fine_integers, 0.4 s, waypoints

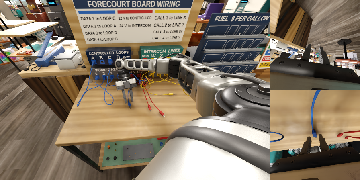R 415 -267 39, -52 21 -83, -39 -92 1, 27. L 445 329 242, 65 0 -76, 0 100 0, 27. Base. Head -40 43. Camera 104 -53 471, 56 -47 -68, -64 -77 0
41487,-26659,3850,-28439,5812,8708,2672,44521,32862,24187,13,24404,2,2672,0,0,0,-6958,7505

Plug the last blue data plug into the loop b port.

41126,-26463,2125,-28434,5809,8709,2672,44525,32839,24171,13,24403,2,2672,-3,18,4,-6945,7505
